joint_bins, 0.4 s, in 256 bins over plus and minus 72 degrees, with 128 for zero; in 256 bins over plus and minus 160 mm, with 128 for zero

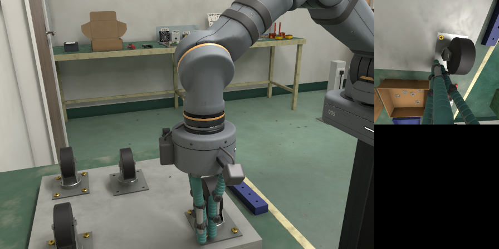R joints -47 36 47 81 -16 61 35, 596 204 831, 0 0 -100, -63 -77 0, 11. Torso joints 694. Base. Camera 754 651 1215, -26 -90 -36, -96 29 -2

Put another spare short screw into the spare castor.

128 128 128 128 128 127 128 0 128 128 128 128
